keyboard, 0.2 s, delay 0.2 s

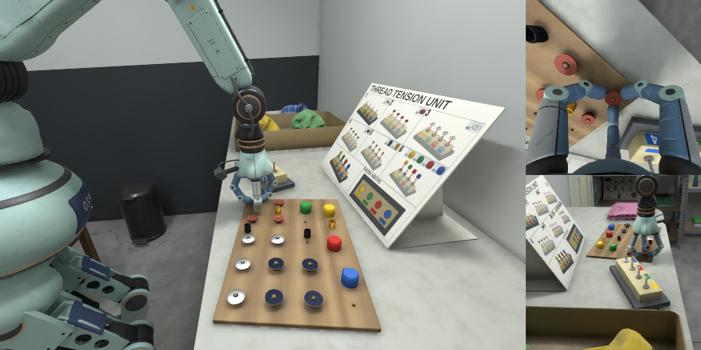R -34 346 561, 0 100 0, -14 0 99, 23, tips 0 -20 133, 17 10 133, -17 10 133. Camera 1118, -2 43 90, 100 5 0

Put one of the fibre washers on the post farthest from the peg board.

> x18 thumb 0 2 -2 index -5 -3 -3 middle 5 -3 -3
